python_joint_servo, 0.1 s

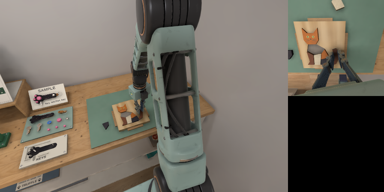R joints 7 28 -1 115 1 37 -23, 463 -55 53, 0 1 -100, 25 -97 -1, 15. Torso joints 395. Base. Camera -4 105 654, 66 -26 -71, -37 -93 0
arm.servo_j([0.122, 0.484, -0.011, 2.012, 0.022, 0.643, -0.398])
arm.gripper.move(0.015)
torso.move(0.395)
base.move(0.000, 0.000, 0.000)

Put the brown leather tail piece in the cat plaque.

arm.servo_j([0.118, 0.489, -0.011, 2.010, 0.022, 0.640, -0.394])
arm.gripper.move(0.010)
